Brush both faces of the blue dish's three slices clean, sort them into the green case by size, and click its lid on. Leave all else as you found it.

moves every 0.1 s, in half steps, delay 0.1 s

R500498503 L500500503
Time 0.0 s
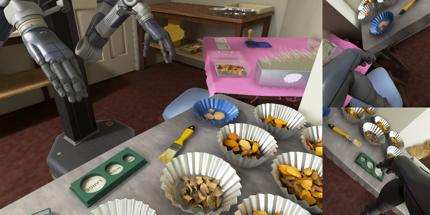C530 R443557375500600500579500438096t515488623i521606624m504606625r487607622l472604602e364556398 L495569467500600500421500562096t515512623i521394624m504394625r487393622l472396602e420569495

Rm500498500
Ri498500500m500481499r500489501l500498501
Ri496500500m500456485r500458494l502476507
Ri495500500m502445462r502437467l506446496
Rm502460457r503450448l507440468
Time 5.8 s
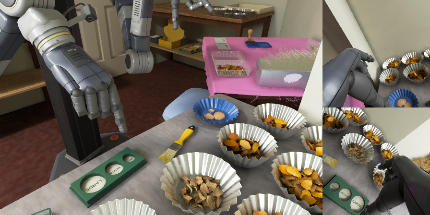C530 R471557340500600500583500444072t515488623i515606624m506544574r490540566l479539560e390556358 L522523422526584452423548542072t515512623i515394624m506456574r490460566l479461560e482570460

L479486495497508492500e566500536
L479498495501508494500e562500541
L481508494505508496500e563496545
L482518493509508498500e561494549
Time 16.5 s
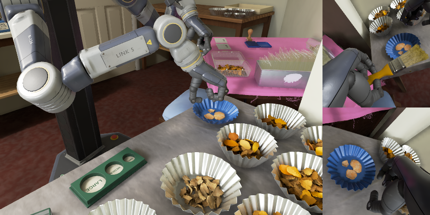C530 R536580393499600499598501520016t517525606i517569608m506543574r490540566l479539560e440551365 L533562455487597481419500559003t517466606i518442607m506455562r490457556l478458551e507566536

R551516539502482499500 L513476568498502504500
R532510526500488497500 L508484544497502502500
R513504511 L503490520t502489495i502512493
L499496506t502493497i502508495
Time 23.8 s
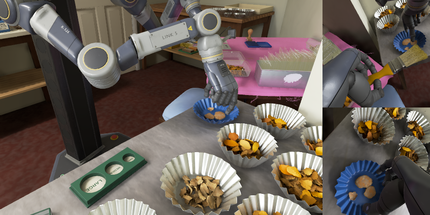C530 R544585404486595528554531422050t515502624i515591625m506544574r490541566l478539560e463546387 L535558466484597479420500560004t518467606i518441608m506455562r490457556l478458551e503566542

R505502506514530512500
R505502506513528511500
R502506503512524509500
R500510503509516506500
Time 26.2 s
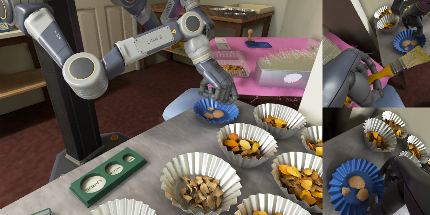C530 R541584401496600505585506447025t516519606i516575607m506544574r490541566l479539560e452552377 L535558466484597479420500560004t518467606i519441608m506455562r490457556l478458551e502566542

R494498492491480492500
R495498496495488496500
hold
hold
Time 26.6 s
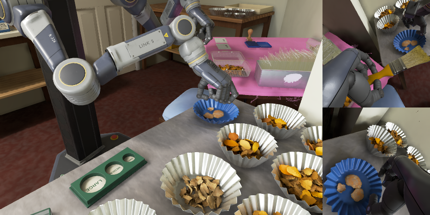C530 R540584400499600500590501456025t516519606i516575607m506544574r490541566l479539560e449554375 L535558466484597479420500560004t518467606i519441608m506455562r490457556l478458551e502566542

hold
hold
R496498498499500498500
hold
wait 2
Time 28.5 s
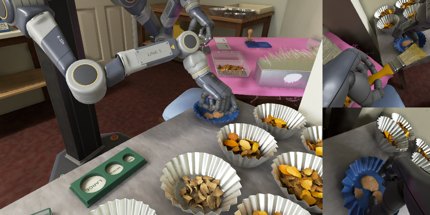C530 R544598406500600500584500446031t516515607i516578608m506544574r490541566l479539560e453557383 L535558466484597479420500560004t519467606i518441607m506455562r490457556l478458551e502566542

R497510500
Ri500495500
R497504500t501504500i501495500
Ri501495500
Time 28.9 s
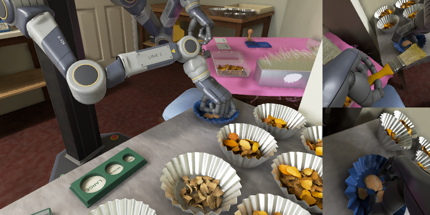C530 R544599406500600500584500446023t516520607i517573607m506544574r490541566l479539560e452558383 L535558466484597479420500560004t519467606i518441607m506455562r490457556l478458551e502566542

Ri501495501
Rt500502500i500496501
Rt500502500i500496501
Rt500503500i500495500 Lt499494497
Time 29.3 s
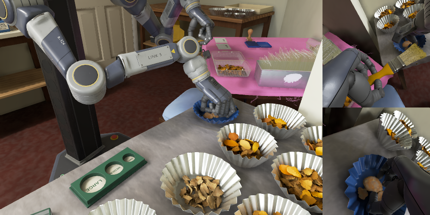C530 R544599406500600500584500446017t517523607i517567607m506544574r490541566l479539560e452558383 L535558466484597479420500560004t519467606i518441607m506455562r490457556l478458551e502566542

Rt501504500i501495500
R496500501t500500499i500499500
R497498500t500502499i500498499m500500499r500500499l500500499
R498496501t500503498i500497498m500500497r500500497l500500497
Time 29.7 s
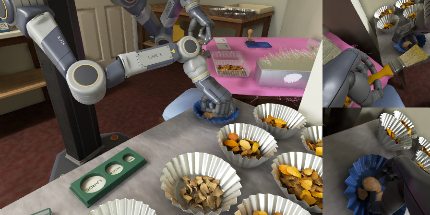C530 R544599406500600500584500446015t517524606i518565608m506544574r490541566l479539560e452558383 L535558466484597479420500560004t518467606i518441607m506455562r490457556l478458551e502566542

R498490501t501504499i501496499
R497488500t500502499m500500497r500500497l501500497
R497488500t500501500i500498500m500500497r500500497l501500498
R497488500t500501500i500499500m500500497r500501498l500501498
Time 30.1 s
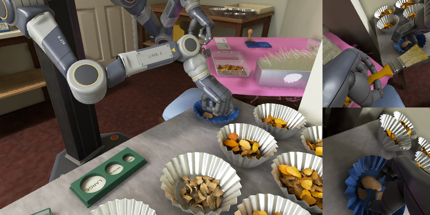C530 R544598406500600500584500446010t517527605i518562607m506544571r490540562l479539556e453557383 L535558466484597479420500560004t518467606i518441607m506455562r490457556l478458551e503566542

R497490500t500504501i500496501m500500504r500500504l500500504
R499492498
R499492498t500504501i500496501
Rt500504500i500495500
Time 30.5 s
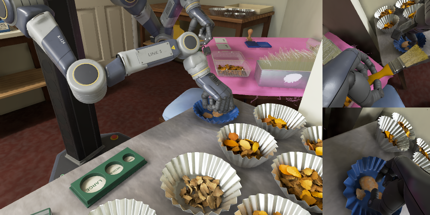C530 R544596406500600500584500446005t517531606i518559608m507544573r490540565l479539559e453557382 L535558466484597479420500560004t518467606i518441607m506455562r490457556l478458551e502566542

Ri501495500
Rt501504500i501495500
Rt500503500i500496500
Rt500503500
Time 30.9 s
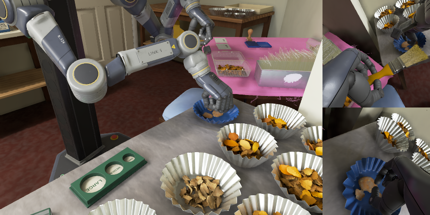C530 R544596406500600500584500446000t518535607i519553608m507544574r490540566l479539560e453557382 L535558466484597479420500560004t518467606i518441607m506455562r490457556l478458551e502566542

R497496500t500497500i499509500
R497480500t500488501i498518499
R499466498500498500500t498481500i497523499
R498464494500486500500t497481508i497526512
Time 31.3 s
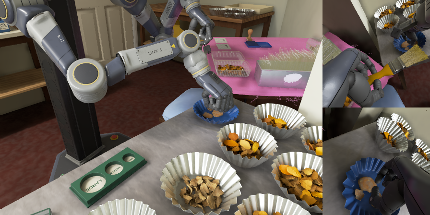C530 R544593406500600500584500446010t517529607i518565608m507544574r490540566l479539560e454555382 L535558466484597479420500560004t518467606i518441607m506455562r490457556l478458551e502566542

R496470491499474498500t498482515i498520518
R495478486499468498500t500484515
R495484486500464500500i500505505e481492471
R497486485500464500500t501495503e481490471
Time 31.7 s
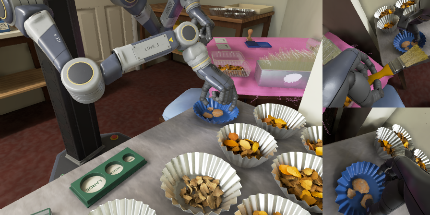C530 R544587403500600500594500467047t516504624i515590625m506544574r490540566l479539560e450554377 L535558466484597479420500560004t518467606i518441607m506455562r490457556l478458551e502566542

R498488487500464500500t501498501
R496488488501464502500t499499500
R496488491501464504500
R498488494499464506500
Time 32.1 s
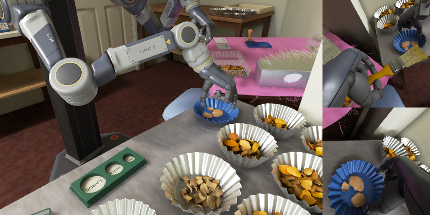C530 R544585401499600500600501491050t516503624i515591625m506544574r490540566l479539560e448552372 L535558466484597479420500560004t518467606i518441607m506455562r490457556l478458551e502566542

R499490498497466510500
R500492503495468514500
R500494507495468516500
R500494510493468518500
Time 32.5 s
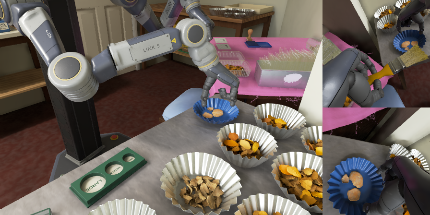C530 R544583401491600496598510516050t515502624i515591625m506544574r490540566l479539560e452547373 L535558466484597479420500560004t518467606i518441607m506455562r490457556l478458551e502566542

R499496513491470519500
R501496514493472520500
R502496516493472520500
R502496516491470519500
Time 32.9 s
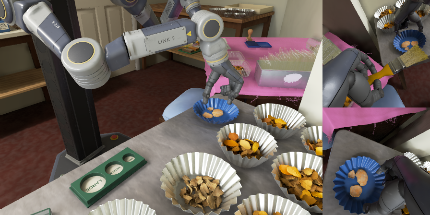C530 R544583403478597487589525537050t515502624i515591625m506544574r490540566l479539560e461539378 L535558466484597479420500560004t518467606i518441607m506455562r490457556l478458551e502566542

R501496514491472519500
R499496513493474520500
R499496513493476518500
R500498510496480511500
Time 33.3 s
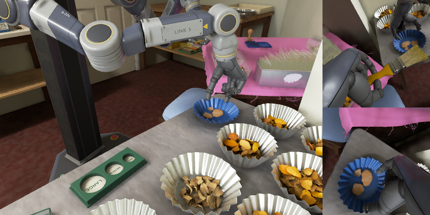C530 R544582406468591475575541553050t515502624i515591625m506544574r490540566l479539560e469532388 L535558466484597479420500560004t518467606i518441607m506455562r490457556l478458551e502566542

R499498506498488507500
R497498502498494504500
hold
hold
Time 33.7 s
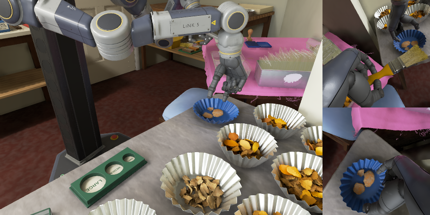C530 R544582407465589471568546558050t515502624i515591625m506544574r490540566l479539560e471530391 L535558466484597479420500560004t518467606i518441607m506455562r490457556l478458551e502566542

R497500500
R499508498
R499516498
R499522498
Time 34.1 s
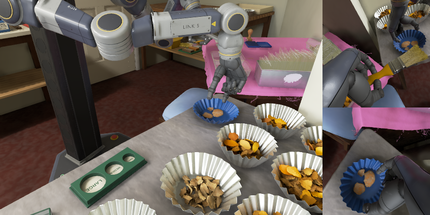C530 R544584407465589470568546558050t515502624i515591625m506544574r490540566l479539560e471531392 L535558466484597479420500560004t518467606i518441607m506455562r490457556l478458551e502566542

R499524498
R497522500500498500500
R497518500
R492512496
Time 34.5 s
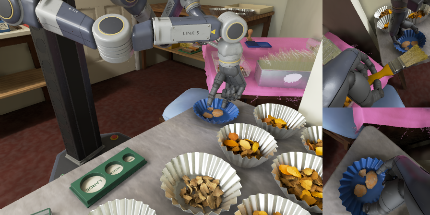C530 R545589407465589470567546558050t515502624i515591625m506544574r490540566l479539560e471533393 L535558466484597479420500560004t518467606i518441607m506455562r490457556l478458551e502566542

R487506492
R483502487e489504478
R485498486
R494486495
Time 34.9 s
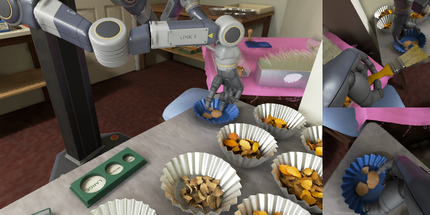C530 R542589405465589470567546558050t515502624i515591625m506544574r490540566l479539560e469534388 L535558466484597479420500560004t518467606i518441607m506455562r490457556l478458551e502566542

R500472503502502499500t500501499i500497497
R500472503501512494500t501507494i501489484
R498482497500522490500t501512485i501488483
R495490494503528488500t500511484i501491487
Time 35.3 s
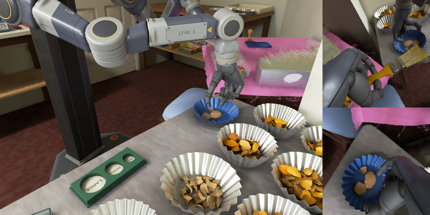C530 R542585405467590473574543552036t516511618i516579612m506544574r490540566l479539560e467534385 L535558466484597479420500560004t518467606i518441607m506455562r490457556l478458551e502566542

R495494494502530486500t500508489i500497496
R494498492502532486500i500498499
R494498492502532486500t500501499
R494496492502532486500t500501499e475514473
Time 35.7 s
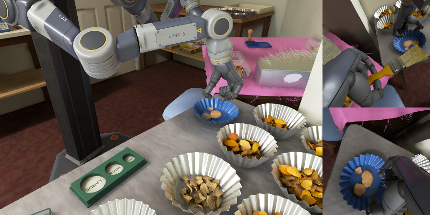C530 R542584404472595484590532531027t516518607i516575608m506544574r490540566l479539560e461539379 L535558466484597479420500560004t518467606i518441607m506455562r490457556l478458551e502566542

R494496492502532486500
R494498492502532486500
R494498492502532486500
R495496494502532486500
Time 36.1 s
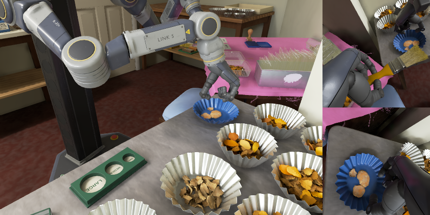C530 R542584402478597491597523511026t516519606i516575608m506544574r490540566l479539560e456543374 L535558466484597479420500560004t518467606i518441607m506455562r490457556l478458551e502566542

R494496495502532486500
R492498493502532486500
R494498492502530486500
R494498492502530486500
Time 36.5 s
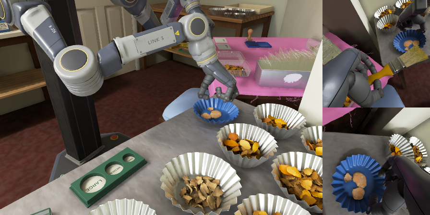C530 R541584401487599497598512487026t516519606i516575608m506544574r490540566l479539560e452547373 L535558466484597479420500560004t518467606i518441607m506455562r490457556l478458551e502566542

R494496495502532486500e486512495
R494496495502530486500e490510497
R494498495501528487500e492512499
R495500496501522492500
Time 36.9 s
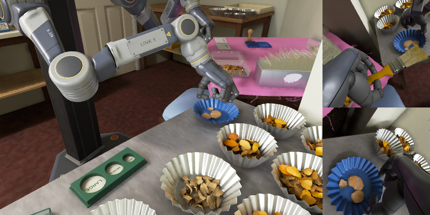C530 R541584400498600500594502465026t516519606i516575608m506544574r490540566l479539560e449550372 L535558466484597479420500560004t518467606i518441607m506455562r490457556l478458551e503566542

R496498498501514494500
hold
hold
R501510504500502500500
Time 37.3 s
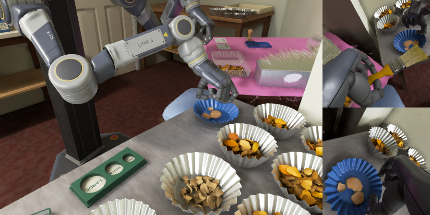C530 R540583400500600500591500459026t516519606i516575608m506544574r490540566l479539560e449551372 L535558466484597479420500560004t518467606i518441607m506455562r490457556l478458551e503566542

R504522509500504500500
R509536518500506500500
R512546523500508500500
R511552524500506500500
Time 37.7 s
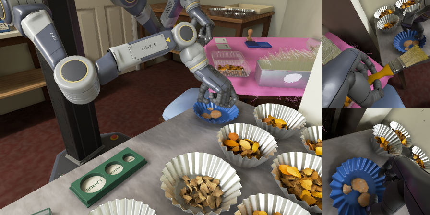C530 R543591403500600500589500455026t516519606i516575608m506544574r490540566l479539560e451553376 L535558466484597479420500560004t518467606i518441607m506455562r490457556l478458551e503566542

R509546518499504498500
R504534509499504498500
R500522503
R497510500
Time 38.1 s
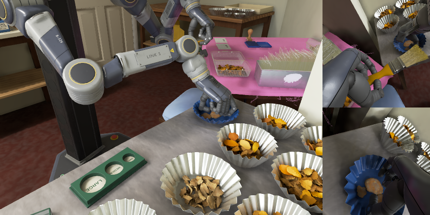C530 R544599406500600500588500453025t516519606i516575608m506544574r490540566l479539560e452556380 L535558466484597479420500560004t518467606i518441607m506455562r490457556l478458551e503566542

hold
Rt501503500i501496500
R497504500t501504500i501495500
Ri501495500
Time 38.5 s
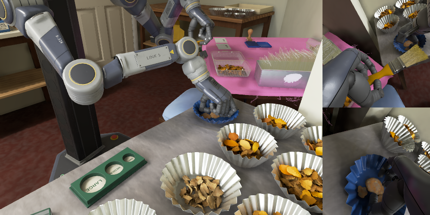C530 R544599406500600500588499453021t516521606i517572607m506544574r490540566l479539560e452556380 L535558466484597479420500560004t518467606i518441607m506455562r490457556l478458551e503566542

Ri500496500
Ri500496500
Rt500503501i500496501
Rt500499500i500499500
